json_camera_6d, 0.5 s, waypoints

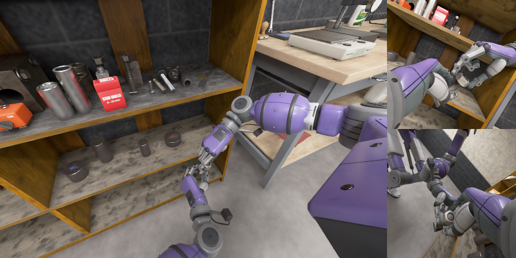R 46 118 550, -33 75 57, -63 28 -72, 32, tips 15 14 125, 15 79 126, 6 44 74, -10 40 66. L 30 151 576, 37 -34 86, 81 58 -12, 12, tips 14 -32 124, 23 -59 125, 5 -59 125, -10 -43 56. Head -36 42. Camera 1083, 0 -74 -67
{"right": {"position": [0.046, 0.118, 0.550], "rotation": [0.701, 0.602, -0.383, -0.633, 0.277, -0.723], "gripper": 0.032, "thumb": [0.015, 0.014, 0.125], "index": [0.015, 0.079, 0.126], "middle": [0.006, 0.044, 0.074], "ring": [-0.010, 0.040, 0.066]}, "left": {"position": [0.030, 0.151, 0.576], "rotation": [0.458, -0.744, -0.487, 0.807, 0.578, -0.123], "gripper": 0.012, "thumb": [0.014, -0.032, 0.124], "index": [0.023, -0.059, 0.125], "middle": [0.005, -0.059, 0.125], "ring": [-0.010, -0.043, 0.056]}, "head": [-0.632, 0.735]}

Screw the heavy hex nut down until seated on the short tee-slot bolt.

{"right": {"position": [0.046, 0.119, 0.550], "rotation": [0.701, 0.603, -0.381, -0.632, 0.278, -0.723], "gripper": 0.025, "thumb": [0.015, 0.019, 0.124], "index": [0.015, 0.074, 0.126], "middle": [0.006, 0.044, 0.074], "ring": [-0.010, 0.040, 0.066]}, "left": {"position": [0.030, 0.151, 0.576], "rotation": [0.458, -0.744, -0.486, 0.807, 0.578, -0.123], "gripper": 0.000, "thumb": [0.019, -0.056, 0.115], "index": [0.022, -0.047, 0.120], "middle": [0.006, -0.050, 0.120], "ring": [-0.010, -0.043, 0.056]}, "head": [-0.631, 0.734]}
